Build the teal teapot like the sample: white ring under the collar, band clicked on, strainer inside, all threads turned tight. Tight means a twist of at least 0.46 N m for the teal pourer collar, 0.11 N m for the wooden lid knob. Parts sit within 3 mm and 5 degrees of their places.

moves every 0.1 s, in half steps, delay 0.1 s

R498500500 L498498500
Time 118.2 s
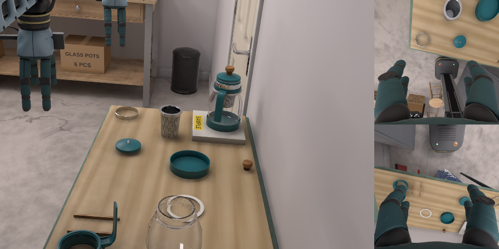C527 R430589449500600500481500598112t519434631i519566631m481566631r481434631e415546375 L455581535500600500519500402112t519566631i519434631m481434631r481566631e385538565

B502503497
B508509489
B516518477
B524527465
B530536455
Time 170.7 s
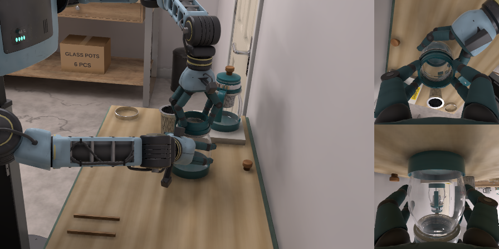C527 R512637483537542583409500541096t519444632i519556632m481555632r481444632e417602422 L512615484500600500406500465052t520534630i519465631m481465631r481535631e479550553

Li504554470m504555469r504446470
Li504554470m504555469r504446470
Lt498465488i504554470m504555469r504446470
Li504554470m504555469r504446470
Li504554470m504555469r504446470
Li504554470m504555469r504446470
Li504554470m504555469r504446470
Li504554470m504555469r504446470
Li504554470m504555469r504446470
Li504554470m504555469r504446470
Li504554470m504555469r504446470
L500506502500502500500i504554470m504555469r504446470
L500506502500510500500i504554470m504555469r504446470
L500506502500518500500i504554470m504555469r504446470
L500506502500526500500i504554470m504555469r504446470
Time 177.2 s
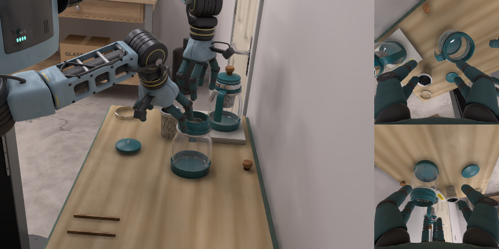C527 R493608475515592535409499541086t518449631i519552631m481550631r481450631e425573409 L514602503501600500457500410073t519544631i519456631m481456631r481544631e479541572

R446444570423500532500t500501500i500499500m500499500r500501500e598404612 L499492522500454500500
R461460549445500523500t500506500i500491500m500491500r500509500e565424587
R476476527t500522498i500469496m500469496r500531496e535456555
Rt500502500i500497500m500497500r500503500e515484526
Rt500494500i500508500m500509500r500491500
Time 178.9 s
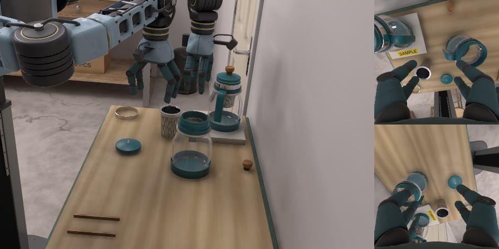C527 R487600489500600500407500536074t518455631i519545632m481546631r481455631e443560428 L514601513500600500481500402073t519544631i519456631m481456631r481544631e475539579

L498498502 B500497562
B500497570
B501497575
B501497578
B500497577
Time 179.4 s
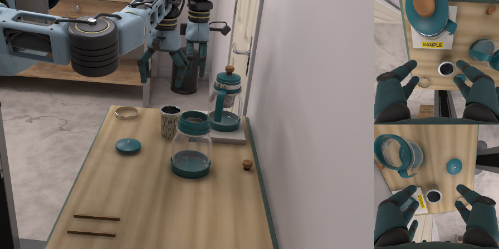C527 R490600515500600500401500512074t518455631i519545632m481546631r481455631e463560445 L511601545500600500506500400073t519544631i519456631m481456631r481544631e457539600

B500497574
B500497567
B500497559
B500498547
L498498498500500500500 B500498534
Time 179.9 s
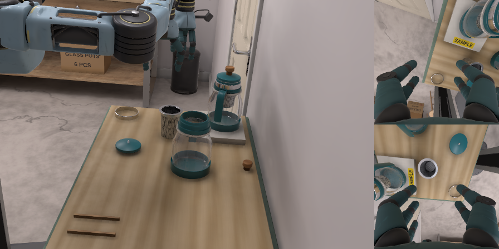C527 R487600541500600500401500487074t518455631i519545632m481546631r481455631e477560465 L500601575500600500530500405073t519544631i519456631m481456631r481544631e436539614

B500499519
hold
hold
hold
L498500498
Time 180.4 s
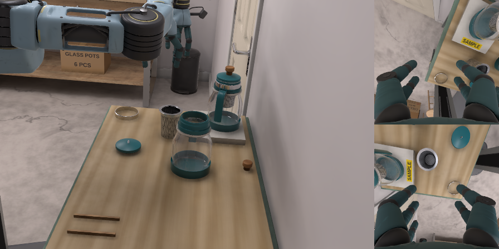C527 R487600543500600500401500485074t518455631i519545632m481546631r481455631e479560468 L498601577500600500532500405073t519544631i519456631m481456631r481544631e432539616

hold
hold
R483520508
R466546516
R444578529
R429598537
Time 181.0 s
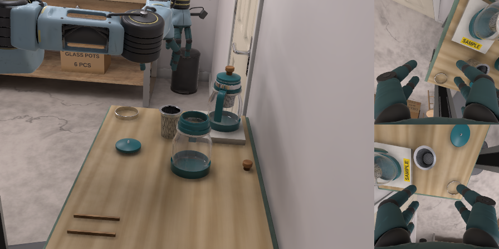C527 R481608546501600500401501485074t518455631i519545632m481546631r481455631e478563470 L499601577500600500532500405073t519544631i519456631m481456631r481544631e432539616

R420612542
R415618545
R418616544
R422608540
R435588532
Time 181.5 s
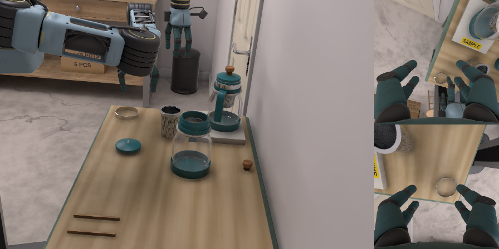C527 R465632555501600499401500485074t518455631i519545632m481546631r481455631e475575478 L498601577500600500532500405073t519544631i519456631m481456631r481544631e432539616

R450566524
R472538512
L498498498
R496504499
hold
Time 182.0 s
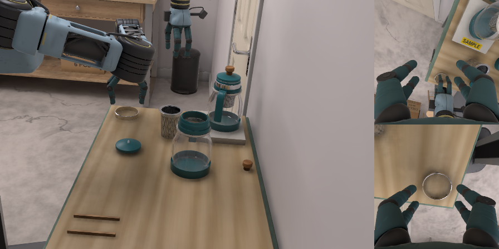C527 R461638558500600500401500485074t518455631i519545632m481546631r481455631e472579482 L498601577500600500532500405073t519544631i519456631m481456631r481544631e432539616

hold
hold
hold
R499498496
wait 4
R499522496
R497544494
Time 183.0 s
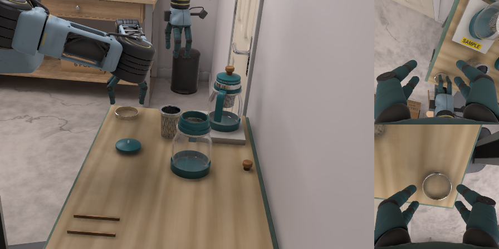C527 R461638557500600500401500485074t518455631i519545632m481546631r481455631e472580482 L498601577500600500532500405073t519544631i519456631m481456631r481544631e432539616

R497554494
R497548496
R499538496
R498530498
R498518498
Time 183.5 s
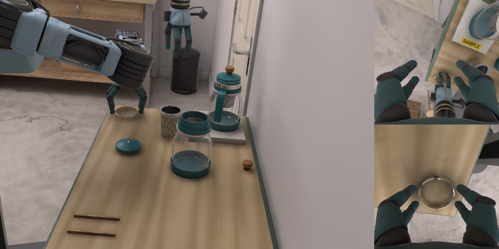C527 R460648557500600500401500485074t518455631i519545632m481546631r481455631e470584481 L499601577500600500532500405073t519544631i519456631m481456631r481544631e432539616

hold
hold
R498500498t500506500i500496499m500493500r500505499
Rt500512500i500490499m500487500r500511499
Rt500512500i500489500m500488500r500511500
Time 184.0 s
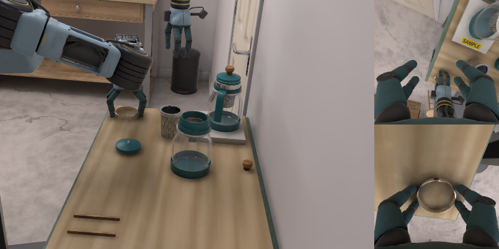C527 R460649557500600500401500485069t518458631i519543631m481543631r481457631e470584481 L498601577500600500532500405073t519544631i519456631m481456631r481544631e432539616

Rt500506500i500489500m500487500r500512500
Rt500522495i500465491m500460490r500537491
Rt500538487i500445475m500441473r500557474
Rt500542483i500441468m500437466r500562467
Rt499540484
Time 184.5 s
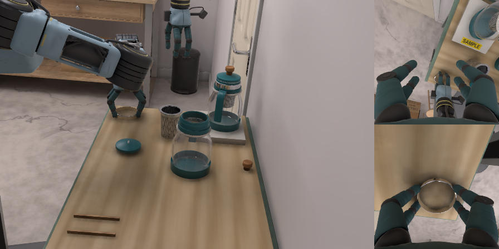C527 R460649557500600500401500485055t520465630i519537631m481541631r481460631e470584481 L498601577500600500532500405073t519544631i519456631m481456631r481544631e432539616

Rt499538486
Rt499518493i500464479m500439470r500563471
Rt500499503i500496501m500446478r500555479
Rt500494505i500504505m500454485r500548486
Rt500489505i500511507m500463491r500538492
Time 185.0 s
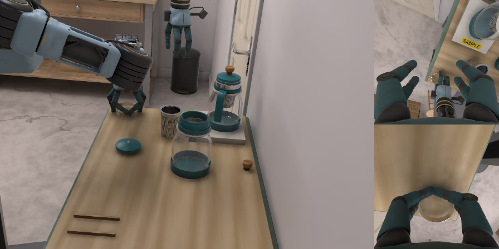C527 R460649557500600500401500485000t519488625i519502622m481542631r481457631e470584481 L498601577500600500532500405073t519544631i519456631m481456631r481544631e432539616

Rt500486504i500519507m500473495r500528496
Rt500482504i500528509m500483499r500517499
Rt500488503i500531508m500488500r500512500
Ri500533507m500486500r500514500
Ri500519502m500483499r500517499
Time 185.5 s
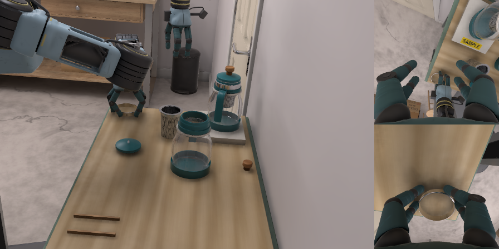C527 R460649557500600500401500485045t519469631i519530631m481544631r481456631e470584481 L498601577500600500532500405073t519544631i519456631m481456631r481544631e432539616

Rt500499500i500504500m500481499r500519499
Ri500497500m500479499r500521499
Rm500476498r500524498
Ri500497500m500474498r500526498
Rm500472497r500528497
Rm500470496r500530496
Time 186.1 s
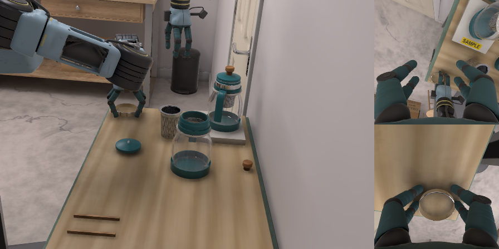C527 R460649557500600500401500485049t519468631i519533631m481543631r481457631e470584481 L498601577500600500532500405073t519544631i519456631m481456631r481544631e432539616

Rm500469495r500531495
Rm500467494r500533494
Rm500465493r500535493
Rm500463492r500537492
Rm500461492r500539491
Rm500459491r500541490
Rm500458489r500542489
Rm500456488r500544488
Rm500454487r500546487
Rm500453486r500547486
Rm500451485r500548485
Rr500549485
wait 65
Rt500494500i500506500m500456488r500545488
Rt500482500i500518500m500465494r500535494
Rt500482500i500518500m500468496r500532496
Rm500469497r500531497
Rm500471497r500530497
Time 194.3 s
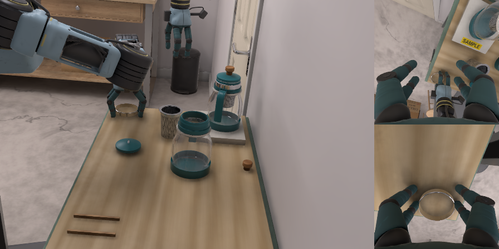C527 R460649557500600500401500485081t519451631i519548631m481543632r481457632e470584481 L498601577500600500532500405073t519544631i519456631m481456631r481544631e432539616

Rm500472497r500528497
Rm500473497r500527497
R497500506m500475498r500525498
R496498518m500476498r500523498
R492498527m500478498r500522498
R492498531m500480499r500520499
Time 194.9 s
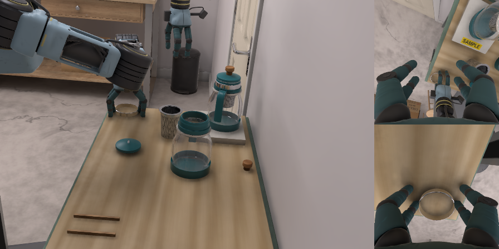C527 R460649558500600500401500485086t519449631i519551631m481543632r481457632e469584484 L499601577500600500532500405073t519544631i519456631m481456631r481544631e432539616

R493498523m500481499r500519499
R496498514m500483499r500517499
Rm500484499r500516499
Rm500486499r500514499
Rm500487500r500513500
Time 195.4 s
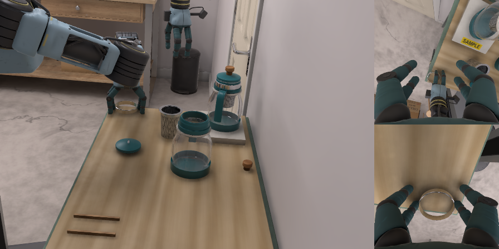C527 R460649562500600500401500485086t519449631i519551631m481544632r481456632e468584487 L499601577500600500532500405073t519544631i519456631m481456631r481544631e432539616

Rm500489500r500511500
R501498494m500490500r500510500e505508495
R507498479m500491500r500508500
R515498464m500493500r500507500
R520496452m500494500r500506500
R523498447m500496500r500504500
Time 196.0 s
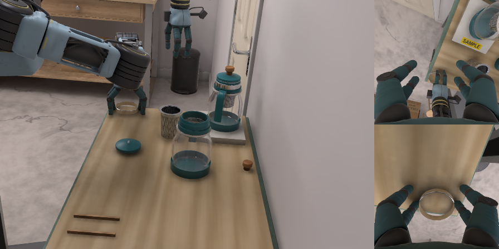C527 R461649559500600500401500485086t519449631i519551631m481544632r481456632e470585482 L499601577500600500532500405073t519544631i519456631m481456631r481544631e432540616

R521498446m500497500r500503500
R521500450t500493500i500507500m500506501r500495501
R518500458t500485500i500515500m500517501r500483501
R512502469m500520500r500480500
R507500481m500515498r500485498
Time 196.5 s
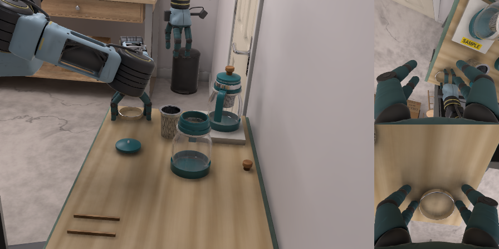C527 R466649549501600500401501485107t519438631i519561632m481555633r481445633e473585473 L499601577500600500532500405073t519544631i519456631m481456631r481544631e432540616

hold
hold
hold
hold
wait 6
R495500509t500509500i500491500m500492500r500508500
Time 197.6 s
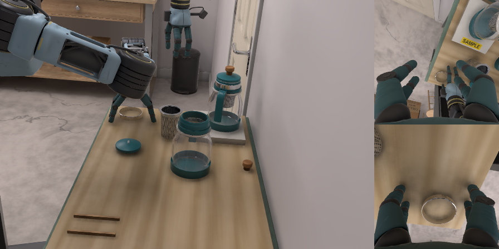C527 R466649548500600500401500485112t519434631i519566631m481566631r481434631e473585472 L499601577500600500532500405073t519544631i519456631m481456631r481544631e432540616

R491500521t500512500i500488500m500488500r500512500
R488500533t500511500i500489500m500489500r500511500
R487500535t500503501i500494501m500494501r500505501
R487498537t500517501i500473501m500474501r500526501
R490498533t500506501i500492501m500492501r500508501
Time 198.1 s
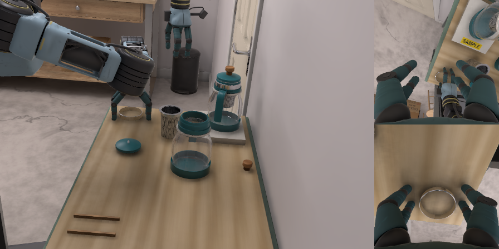C527 R464649554500600500401500485084t519449632i519549633m481549633r481451633e472585478 L498601577500600500532500405073t519544631i519456631m481456631r481544631e432540616

R491498523t500520499i500471498m500471498r500530498
Rt500493499i500511498m500508498r500492498
Rm500510497r500490497
Rt500505499i500498499m500508498r500492498
Rt500508499i500492499m500503499r500497499
